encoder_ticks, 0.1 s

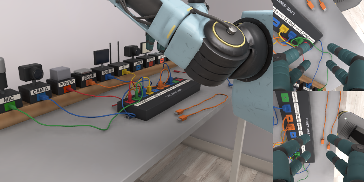R joints 117 15 -96 77 115 -98 -143, 480 -27 240, 0 0 -100, -91 -42 0, 30, tips 19 -23 131, 19 23 131, -19 23 131, -19 -23 131. L joints 130 34 -109 95 123 -100 37, 436 155 241, -8 11 -99, -94 32 11, 30, tips 18 23 131, 19 -23 131, -19 -23 131, -19 23 131. Torso joints 578. Base. Camera -286 560 369, 86 -40 -32, -42 -91 0
3385,2221,959,2920,3357,937,419,30,19,-23,131,19,23,131,-19,23,131,-19,-23,131,3525,2433,807,3130,3442,910,2471,30,18,23,131,19,-23,131,-19,-23,131,-19,23,131,578,0,0,2048

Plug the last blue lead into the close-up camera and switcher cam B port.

3384,2221,959,2919,3357,938,417,30,19,-23,132,19,23,131,-19,23,131,-19,-23,131,3524,2431,806,3127,3442,910,2470,31,18,23,131,19,-24,131,-19,-24,131,-19,23,131,578,10,-49,2079
